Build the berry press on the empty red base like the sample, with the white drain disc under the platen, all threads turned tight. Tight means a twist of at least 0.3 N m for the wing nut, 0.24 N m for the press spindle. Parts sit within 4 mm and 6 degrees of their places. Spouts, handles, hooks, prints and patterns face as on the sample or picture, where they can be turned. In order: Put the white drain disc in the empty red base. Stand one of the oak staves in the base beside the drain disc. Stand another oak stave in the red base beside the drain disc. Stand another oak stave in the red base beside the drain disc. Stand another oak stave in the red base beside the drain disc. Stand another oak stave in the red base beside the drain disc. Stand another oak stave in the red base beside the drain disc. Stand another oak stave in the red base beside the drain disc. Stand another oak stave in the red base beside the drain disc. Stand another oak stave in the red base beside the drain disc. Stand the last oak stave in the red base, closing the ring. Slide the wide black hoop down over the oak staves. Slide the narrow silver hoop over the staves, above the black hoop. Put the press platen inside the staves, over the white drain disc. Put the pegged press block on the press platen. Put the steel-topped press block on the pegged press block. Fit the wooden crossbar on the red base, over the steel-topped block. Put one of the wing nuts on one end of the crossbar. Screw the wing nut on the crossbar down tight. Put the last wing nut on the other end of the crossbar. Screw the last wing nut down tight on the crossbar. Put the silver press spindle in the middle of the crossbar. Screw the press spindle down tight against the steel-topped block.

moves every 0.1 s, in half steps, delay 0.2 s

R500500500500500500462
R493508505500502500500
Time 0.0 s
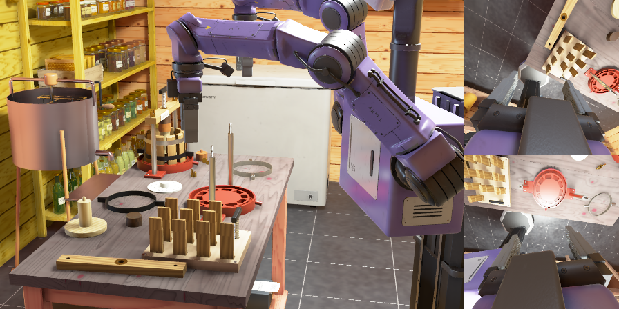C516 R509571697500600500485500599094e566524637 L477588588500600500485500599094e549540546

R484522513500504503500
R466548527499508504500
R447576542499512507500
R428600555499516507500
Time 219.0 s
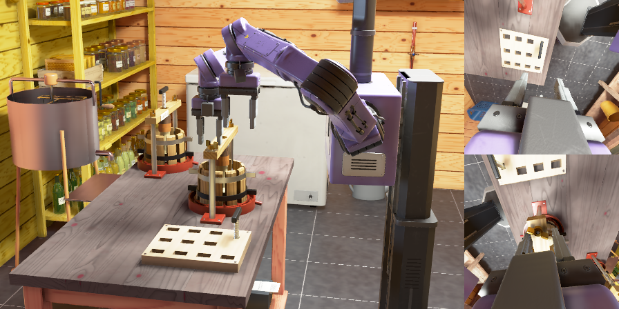C516 R485618678500600501401500514042e525559753 L505594631500600500598500482056e548556561

R452502477499478502500
R451502507499478502500
R459500539499478502500
R471500559499478502500e495516545
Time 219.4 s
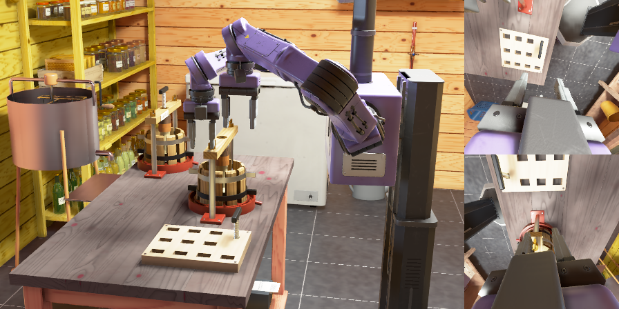C516 R478618670500600501400500499043e522563742 L505594631500600500598500482056e549555561

R490500571500478500500e502512562
R508500567500478500500
R529500551500478500500
R540500529500478500500
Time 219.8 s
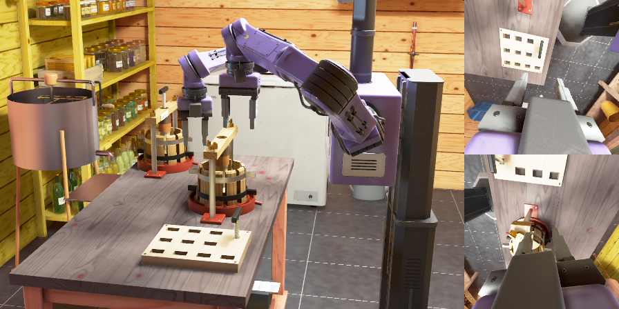C516 R474618679500600500401500488042e521565747 L505594631500600500598500482056e549556561

R536500513
hold
hold
hold
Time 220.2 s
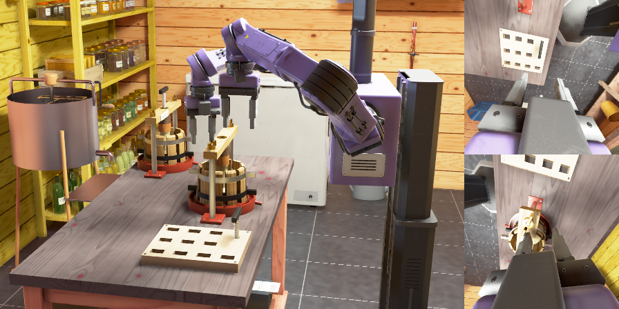C516 R480618684500600500403500478042e523565756 L505594631500600500598500482056e549556561

hold
hold
R516500482500492500500
R533500462500486500500
R538500439500480500500e491502463
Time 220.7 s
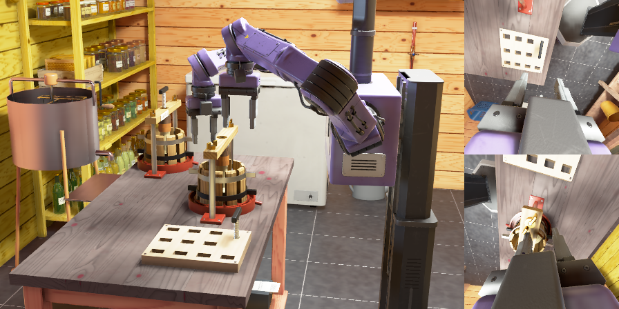C516 R480618684500600500403500478042e523565756 L505594631500600500598500482056e549556561

R530500424500478500500e488506447
R511500422500478500500e486512438
R491500431500478500500
R469500455500478500500
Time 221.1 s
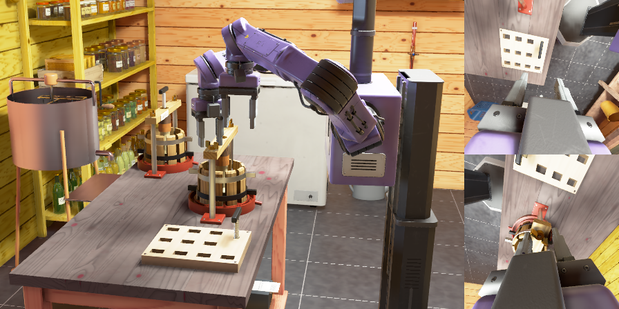C516 R485618673500600500406500466042e522565749 L505594631500600500598500482056e549556561

R454500481499478502500
R447502512497478500500
R449502536499478502500
R459502555500478500500
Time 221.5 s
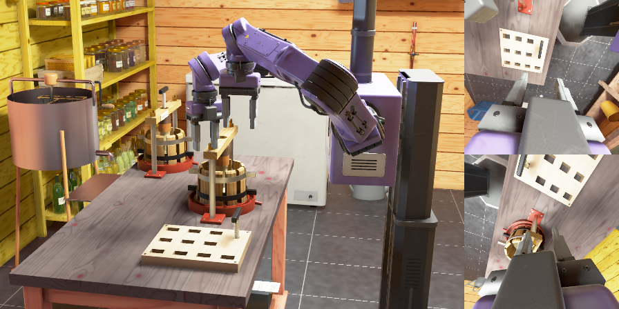C516 R481618668500600500410500456043e520567742 L505594631500600500598500482056e549556561

R475500564500478500500e499518550
R498500560500478500500
R523500549500478500500
R545500523500478500500
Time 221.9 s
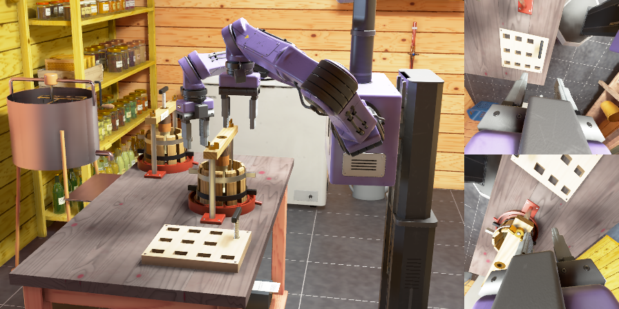C516 R475619677500600500418500443042e519570748 L505594631500600500598500482056e549556561

R560500499500478500500
R564498471500478500500
R563500450500478500500e498498480
R547500438501478498500e492502458
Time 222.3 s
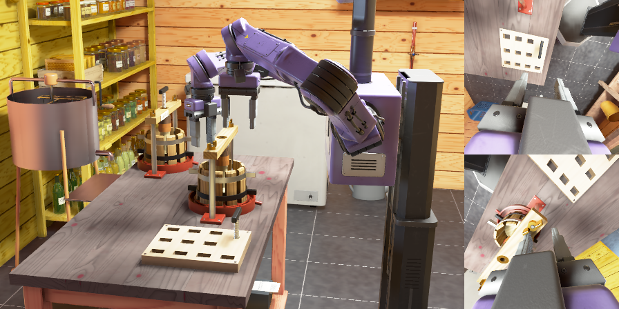C516 R481619679500600500424500435042e520570753 L505594631500600500598500482056e549556561

R530500440501478498500
R501500488
R486500540
R481500559
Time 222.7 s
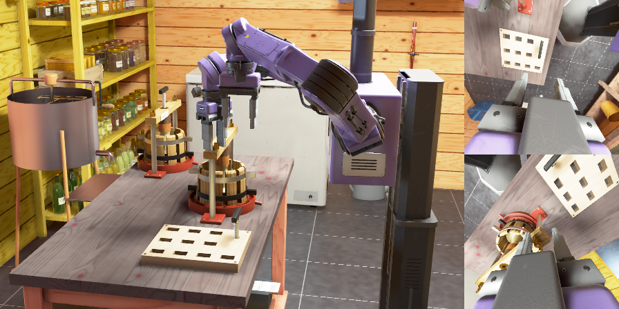C516 R488619670500600501434501425042e519570747 L505594631500600500598500482056e548555561

hold
R496500518
hold
hold
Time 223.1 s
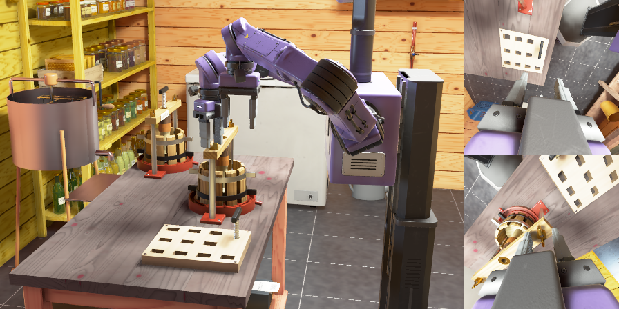C516 R486619678500600500434500425042e520570754 L505594632500600500598500482056e548555561

hold
R500500503500500500460
R500500503500500500460
R500498500500500500467
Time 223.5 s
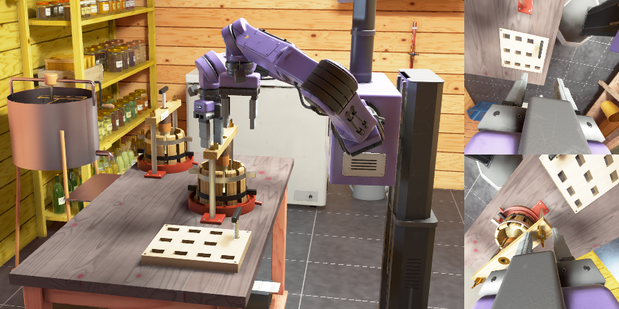C516 R486619677500600500434500425042e520570754 L505594631500600500598500482056e549555561

hold
hold
hold
R501502498500514500500e500502500
R501502498500540500500
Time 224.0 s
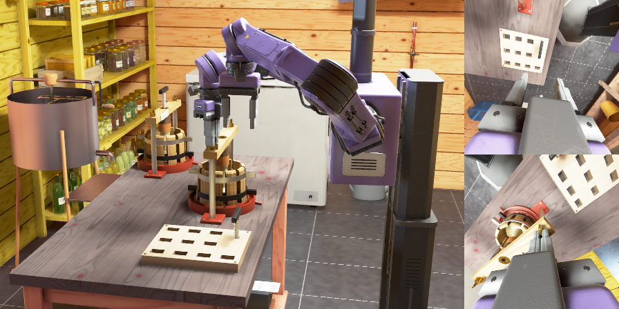C516 R486619678500600500434500425005e520570754 L505594631500600500598500482056e548555561

R501502498500566500500
R501502498500582500500e512466497
R501502498500588500500
R501502498500590500500e512468494
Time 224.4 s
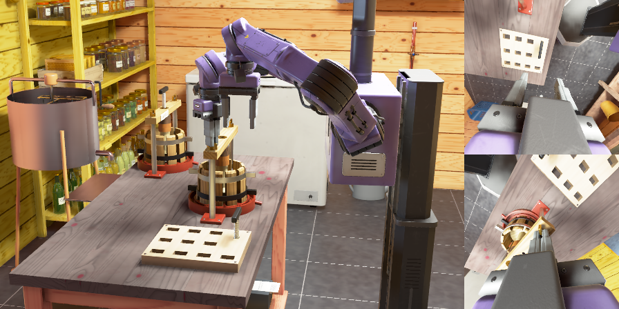C516 R486619678500600500419500441005e521569754 L505594631500600500598500482056e549556561

R501502498500590500500
R500502497500588500500
R500502497500588500500e515468491
R500502497500588500500
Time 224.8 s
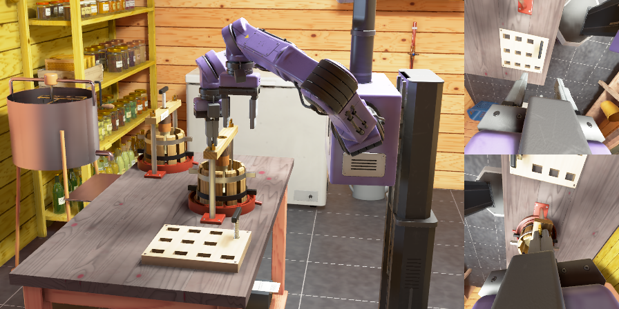C516 R486619678500600500401500488005e523563753 L505594631500600500598500482056e549556561

R500502497500590500500
R500502497500592500500e518466486
R498500499500482500500
hold
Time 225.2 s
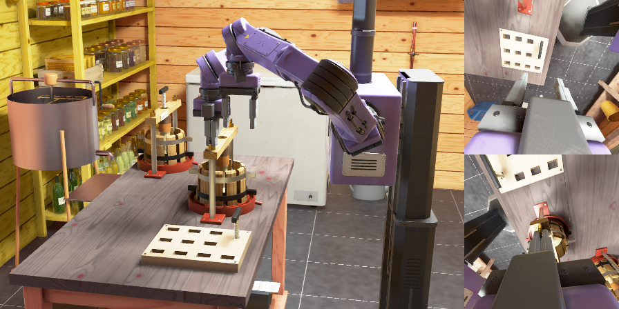C516 R486619678500600500406500534006e526557751 L505594631500600500598500482056e549556561

hold
R500500500
hold
R500500500500494500516 L499506502500500500482
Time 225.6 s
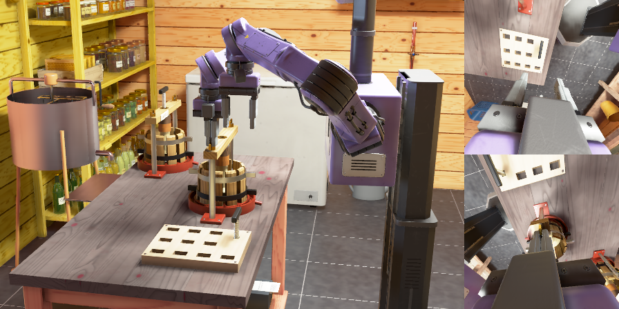C516 R486619677500600500403500523006e526558751 L505594631500600500598500482056e549556561

L498522506
R502492501 L497548510
R502474507 L496582515
R510456526e515484527 L496612515500498500500
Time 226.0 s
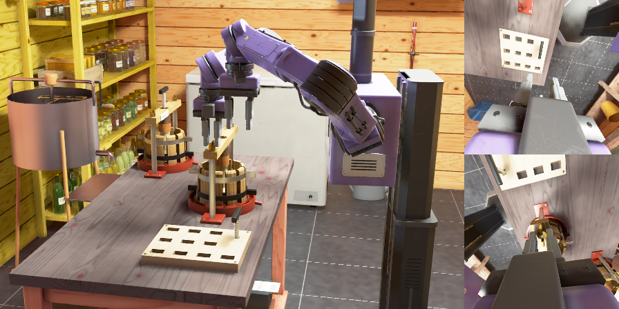C516 R486619677500600500402500521022e526558751 L505595631500600500598500482038e548556561

R526448567e531478568 L496636515
R546452610e548480610 L499650512
R561462645e568486640 L499656512
R570470663e583498650 L501654508
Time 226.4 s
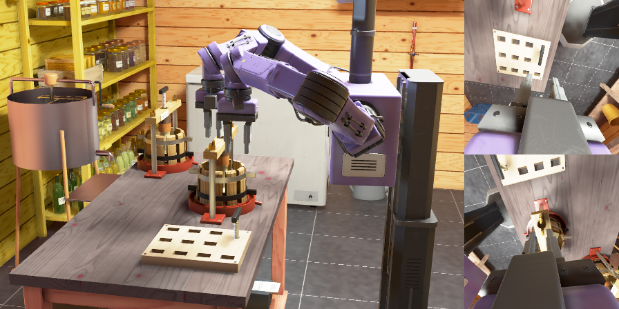C516 R488612683500600500402500521022e527556755 L504614633500600500598500483038e545560560

R574476668e596510650 L502646507
R574478668e608522641 L502626504
R574478668e618534631 L502598501
R574478668e627546621 L500566500
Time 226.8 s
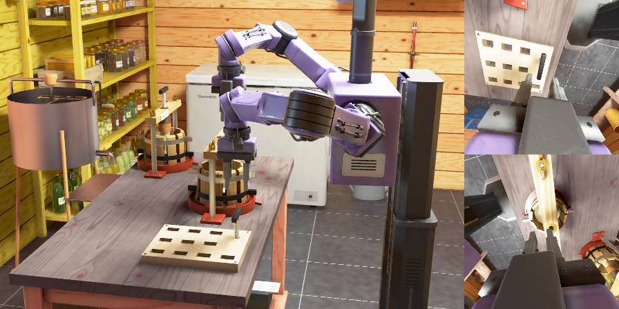C516 R499607709499600499402499521022e540554778 L504638635501600500598499483038e539569560

R574478668e632558607 L500536500
R572478667e633570593
R570482660e623582574
R564492642
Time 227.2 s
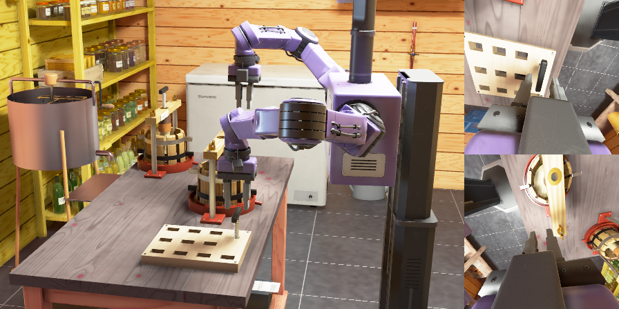C516 R511603736499600499402499521022e560561799 L504649635500600500598500483038e536573560

R548506610
R531516570
R514516537
hold
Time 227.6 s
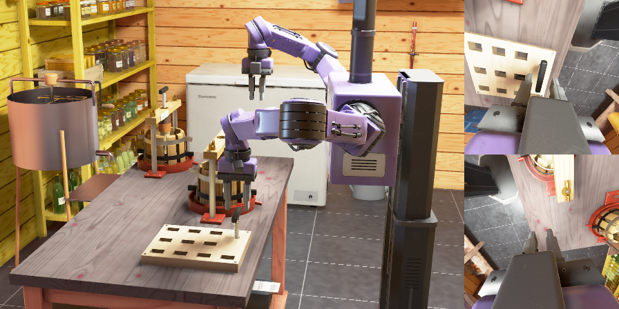C516 R521602758499600499402500521022e579575810 L504649635500600500598500483038e536573560

hold
hold
hold
L500512500
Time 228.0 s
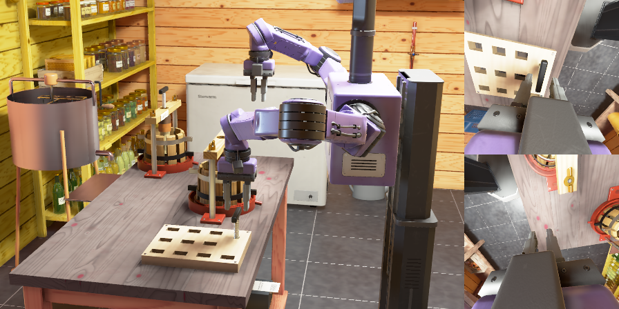C516 R522604761500600500402500521022e582579811 L504650635500600500598500483038e536573560

L498526499
L500538497
L500538497
L500526497
L500514500500500500462
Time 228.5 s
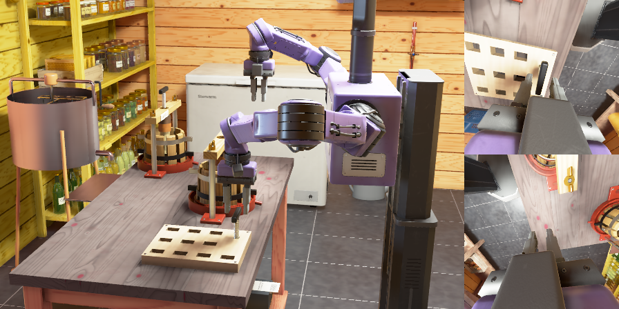C516 R522604761500600500402500521022e582579811 L503653635500600500598500483038e535574561

hold
hold
hold
hold
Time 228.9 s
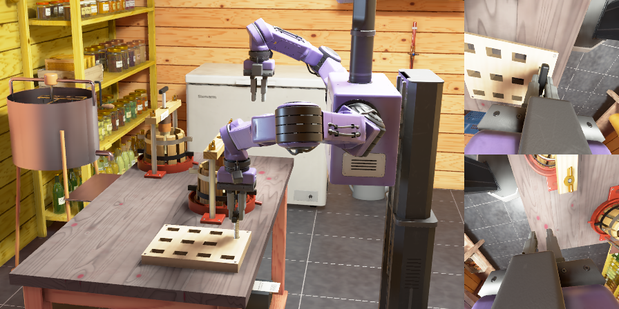C516 R522604761500600500402500521022e582579811 L503656635500600500598500483014e534575561

hold
L501498498
L501480498
L500454500e513492493
L499412502e521476493
L498378506e524464496
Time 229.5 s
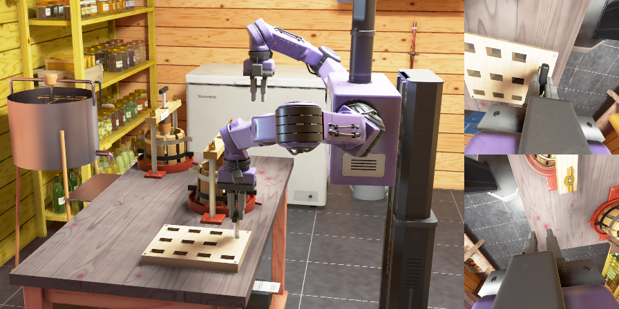C516 R522604761500600500402500521022e582579811 L503655634500600500598500483014e534575561

L498350516
L495336529
L490336551
R502500501 L487344571e486408566
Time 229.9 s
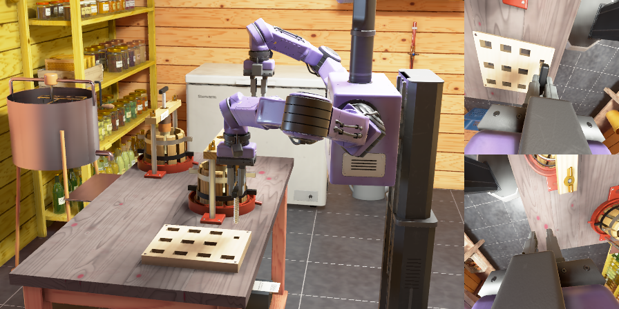C516 R522604761500600500402500521022e582579811 L503636636500600500599500483014e538570560

L483362599e470408589
L480380622e462414610
L477406642e454422629
L474430655502502501500e451436642
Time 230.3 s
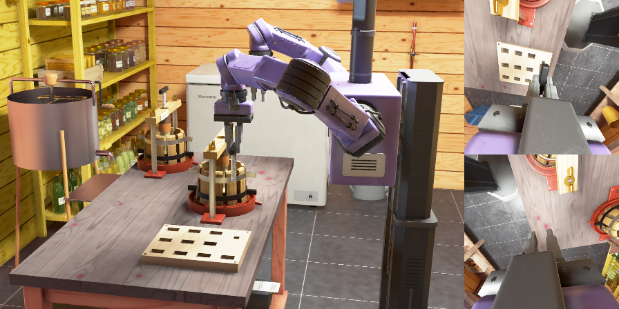C516 R522604761500600500402500521022e582579811 L501611647500600500598499483014e537556569

L472452664e452454651
L471468669e456470659
L472476671e462486664
L472480671e470500667
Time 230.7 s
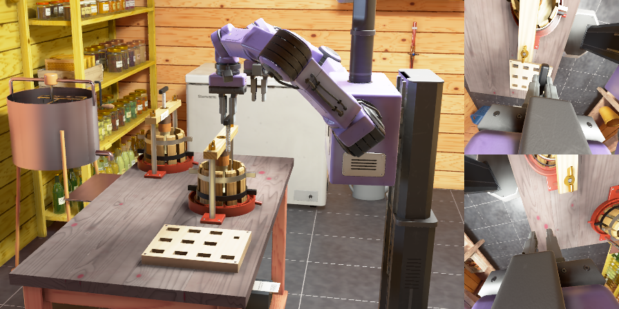C516 R522604761500600500402500521022e582579811 L497600672501600499598499482014e529544591

L471486666
L473494650
L481510615
L486522573
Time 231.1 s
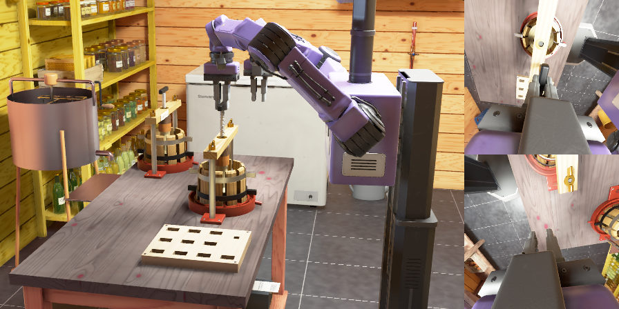C516 R522604761500600500402500521022e582579811 L492597699501600499598499482014e524543619

L493522535
hold
L497504500
hold
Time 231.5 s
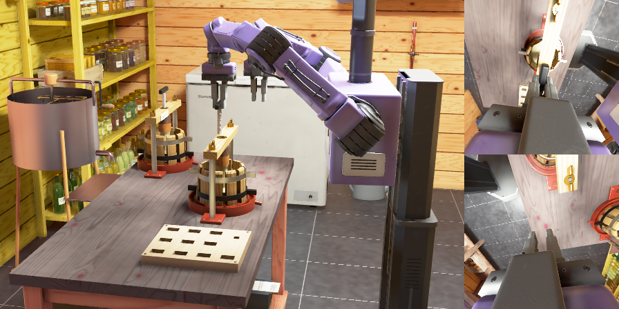C516 R522604761500600500402500521022e582579811 L490599712500600500598500482014e523546634

hold
hold
hold
hold
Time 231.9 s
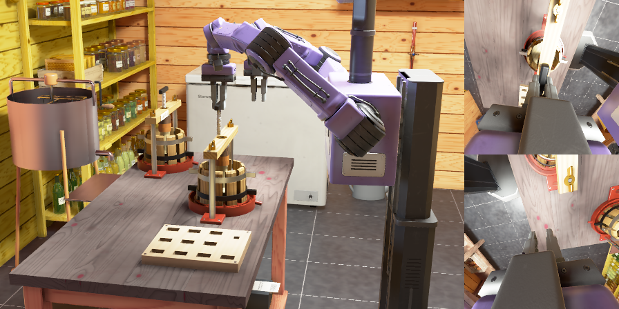C516 R522604761500600500402500521022e582579811 L490600712500600500598500482014e523547635

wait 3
L505498497
L508500493501500498500
L512500492
L513502490504500498500
L512502492
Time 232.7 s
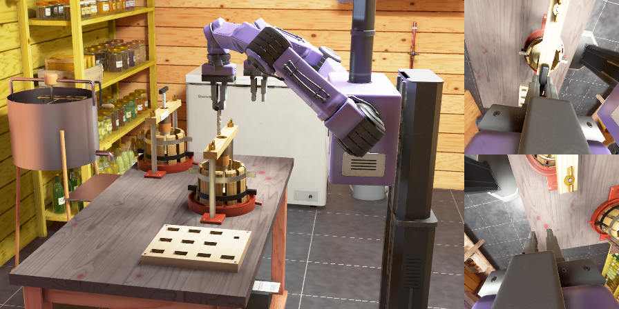C516 R522604761500600500402500521022e582579811 L491600712500600500598500482014e523546634

L508506493
L504510498
L503514500
L500512500
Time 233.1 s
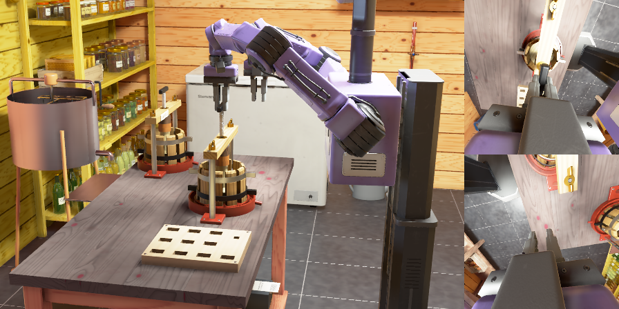C516 R522604761500600500402500521022e582579811 L492601710501600502598500482014e523546631

L500508500
hold
L500498500
hold
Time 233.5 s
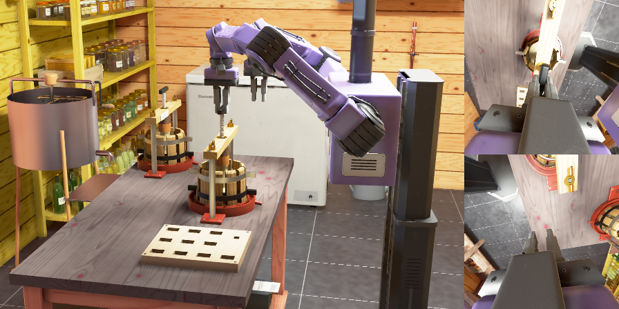C516 R522604761500600500402500521022e582579811 L492602710501600502598500482014e522546631

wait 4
L500498500501546498500
L500498500500590500500
L500500500501630498500e462546493
L500500500500640500500
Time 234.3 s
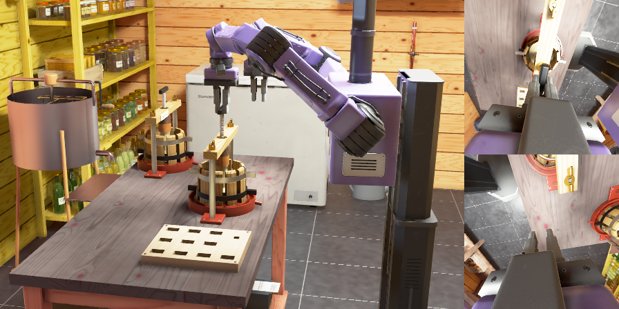C516 R522604761500600500402500521022e582579811 L492602710501600502598500479014e522546631

L500500500500644500500e461556497
L500500500500636500540
L500500500500598500540
L501502498500554500537
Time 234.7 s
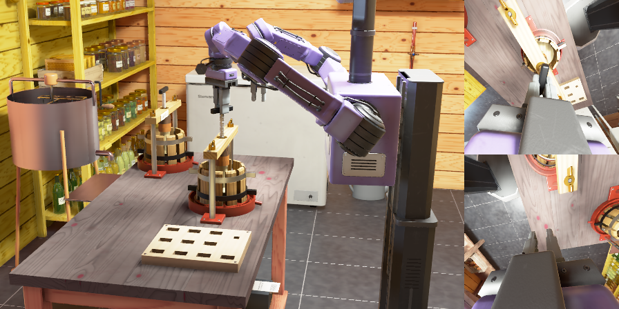C516 R522604761500600500402500521022e582579811 L492603711502600501557500418014e516554630

hold
L496500502
L470500512500492500500
L440502524500482503500
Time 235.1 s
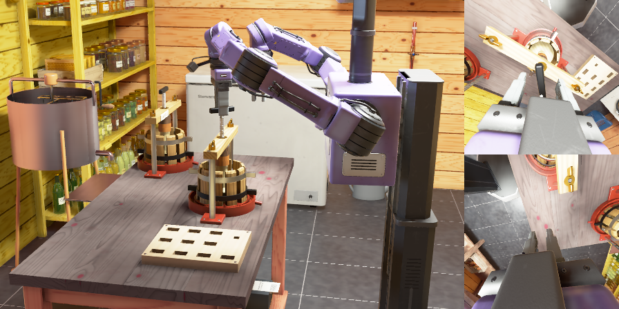C516 R522604761500600500402500521022e582579811 L492603710502600500517500401062e514558630

L430502537500476503500e506522563
L440502547500474503500
L472502554500474503500
L505502558500472503500
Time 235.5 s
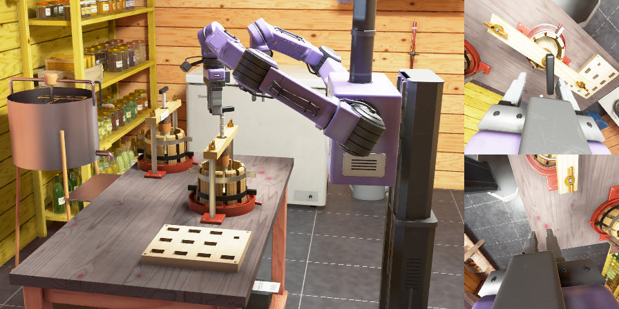C516 R522604761500600500402500521022e582579811 L485603713501600500523500403062e514560636

L539502554500472503500
L562502544502472501500
L571500523500474500500
L568500498500474500500
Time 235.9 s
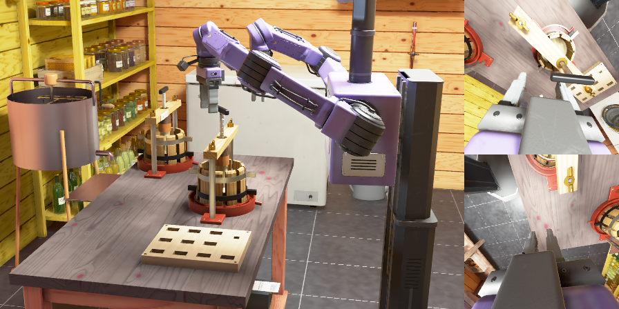C516 R522604761500600500402500521022e582579811 L483603722500600500538500407063e518561647

L549500467500474500500e494470447
L523502445501472498500
L492502430501472498500
L463502425501474498500
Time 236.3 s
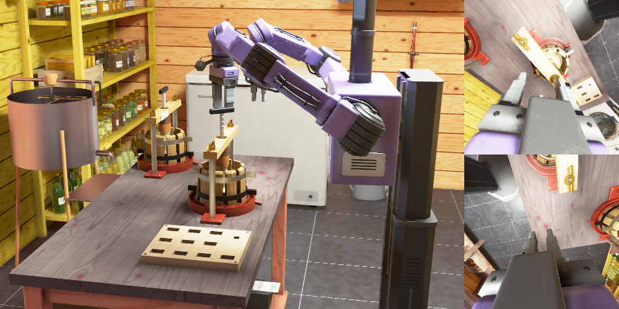C516 R522604761500600500402500521022e582579811 L494604724500600500551500414062e519556644

L440502434498474499500
L424502450498474499500
L422502479498474499500
L431502507500474500500
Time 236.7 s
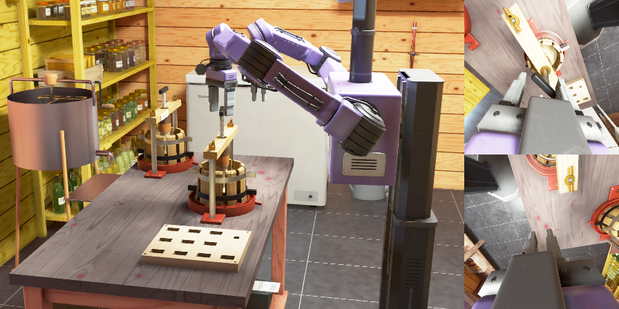C516 R522604761500600500402500521022e582579811 L489604712500600501565500424062e516554632

L456502536499474502500e506524561
L481502556499474502500
L511502567499474502500
L536502567500474500500
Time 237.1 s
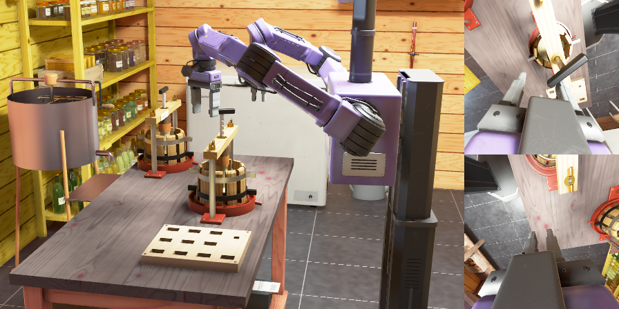C516 R522604761500600500402500521022e582579811 L479604711501600500574500433063e516556637

L556502549502474501500
L563500524502474501500
L557500489502474501500
L544500458500472500500
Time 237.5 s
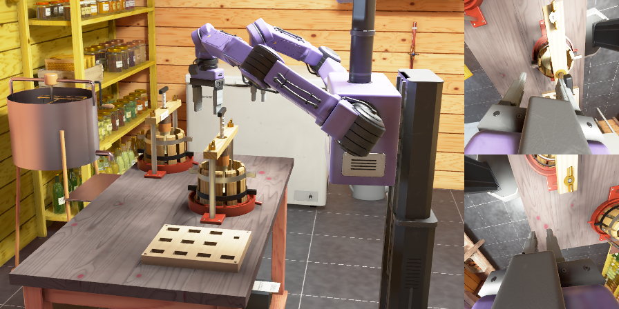C516 R522604761500600500402500521022e582579811 L484605722500600500584500446062e520557647

L521502432500472500500e492466423
L500500416500472500500
L474500413500474500500
L455500421498474499500
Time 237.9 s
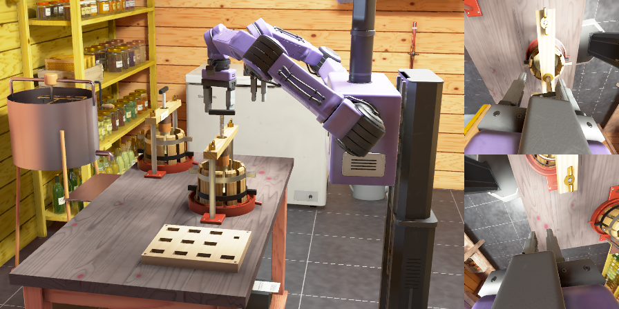C516 R522604761500600500402500521022e582579811 L490605718500600500591500458062e521551639

L443502447498474499500
L438502479498474499500
L446502516498474499500
L457502545500474500500
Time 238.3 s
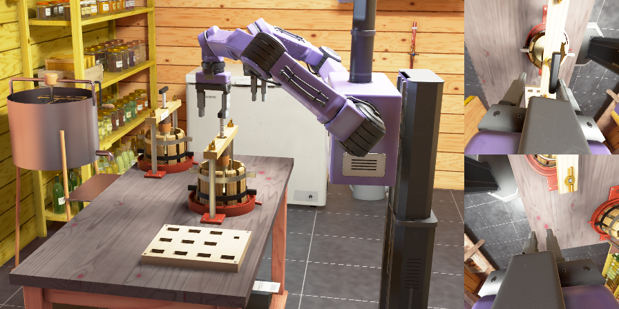C516 R522604761500600500402500521022e582579811 L485605705500600501596500473062e519549629

L481504566500474500500
L503502574500474500500e512524578
L528502568499474502500e517512559
L546502549499474502500
